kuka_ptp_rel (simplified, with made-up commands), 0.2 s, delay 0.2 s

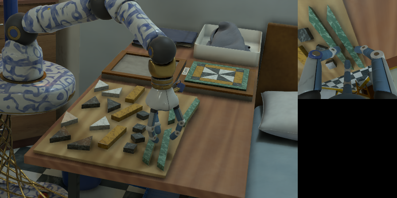R joints 3 63 -55 60 52 75 4, 620 -263 63, 8 2 -100, 58 -81 3, 42, tips 0 -29 146, 25 14 147, -25 15 147. Torso joints 466. Base. Camera 831 -1498 723, -19 90 -40, 97 24 7

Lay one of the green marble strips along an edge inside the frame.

PTP_REL {A1 0.22, A2 0.82, A3 0.49, A4 -0.32, A5 0.23, A6 -0.69, A7 0.12}
GRIP(42.4)
